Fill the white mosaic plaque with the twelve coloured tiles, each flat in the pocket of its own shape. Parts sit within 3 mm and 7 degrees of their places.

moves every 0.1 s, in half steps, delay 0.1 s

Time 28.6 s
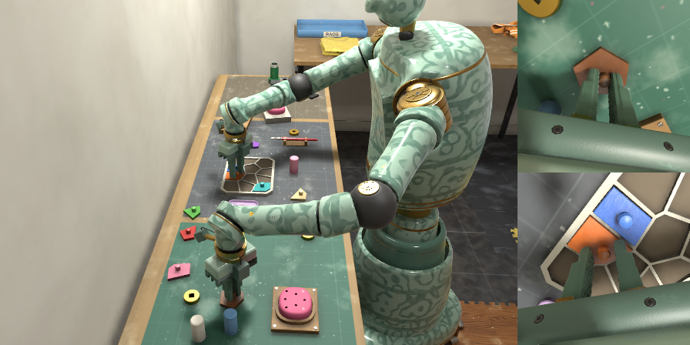C533 R480708562500600500563500577024e530656614 L483710438500600500575500566013e552637427

R508466508 L502464508
R522442526 L505436523
R538430549 L508416545500498500500
R559442579500502500500 L512420579500494500500
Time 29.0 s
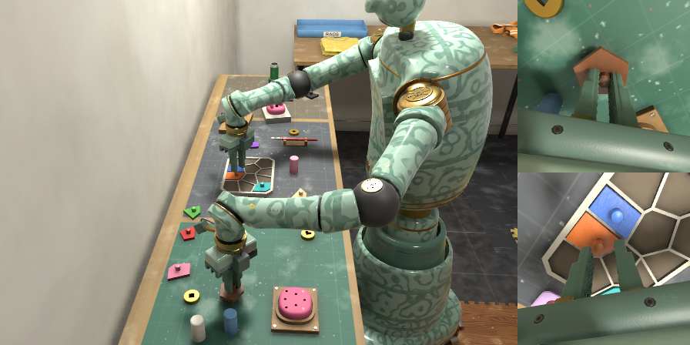C533 R483699565500600500563500577024e529653623 L484700441499600500575501566013e554632425

R575466600 L515440609500492498500
R584488612501504498500 L518468629501488498500
R582500614501506498500 L518490638502486500500e459490526
R581504617501506498500 L520502639502484500500
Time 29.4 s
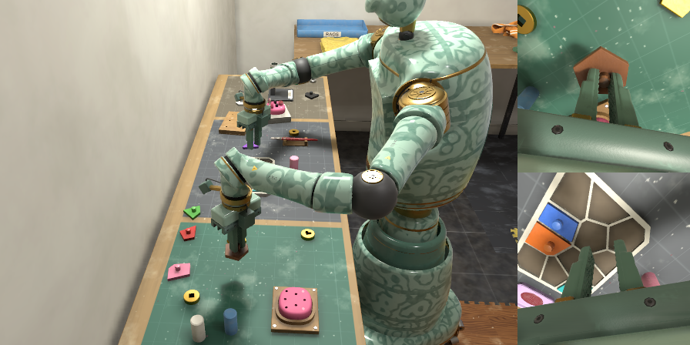C533 R498692586499600500565501576024e538651650 L487689464500600500570500572013e548630429

R579504619500508498500 L520502639500482500500
R577504620500508498500e590482606 L520502639500482500500
R574504623501508498500e601478600 L518502640502482500500
R570504623501506498500 L518502638502482500500
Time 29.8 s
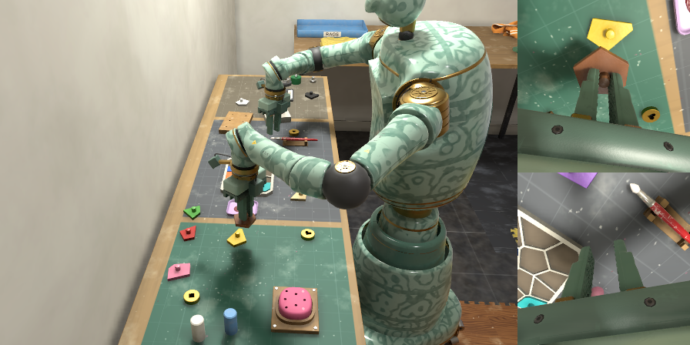C533 R513692610499600500569501572024e557649672 L491689493500600499560501580013e536631440

R568504626501506498500 L520502637502482500500
R566504626501508498500 L519500635500482500500
R562504627501508498500 L519502635500482500500
R559504628500506498500 L520500637502482500500
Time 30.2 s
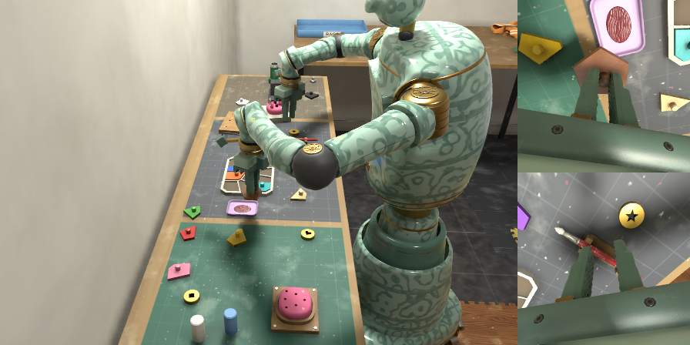C533 R527692636499600500573500568024e583637688 L494689521500600499549501587013e522630459

R555502629500506498500 L520502637502482501500
R553500629500508500500 L519502635502484501500
R549502632502508500500 L520502637502482500500
R547502631500506500500 L520506637502482500500
